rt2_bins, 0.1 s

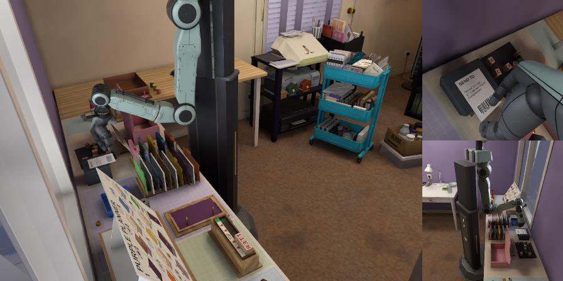R 309 -314 152, 7 32 -94, -29 -90 -33, 18, tips 20 30 148, 21 82 150, 8 52 90, -13 48 80. Base. Camera 1169 617 888, -77 -37 -52, -42 91 -4

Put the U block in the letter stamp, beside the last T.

0 117 107 126 125 121 106 215 128 128 128 128 128 128 128 128 128 128 128 128 128 128 128
